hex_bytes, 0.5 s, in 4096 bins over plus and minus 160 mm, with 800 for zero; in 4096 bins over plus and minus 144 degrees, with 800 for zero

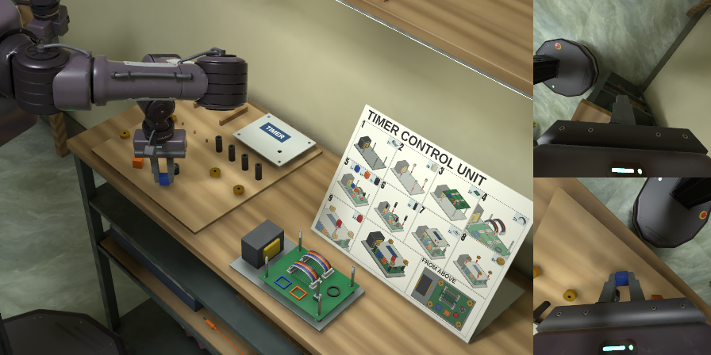R -234 1269 1433, 0 100 0, -100 0 2, 21. L -527 1171 1770, 0 100 -1, 35 0 94, 0. Base. Camera 1307, 0 66 75, 100 0 0

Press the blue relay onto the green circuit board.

9BB6673DC800803859FFF800800800800800800FFB800800800
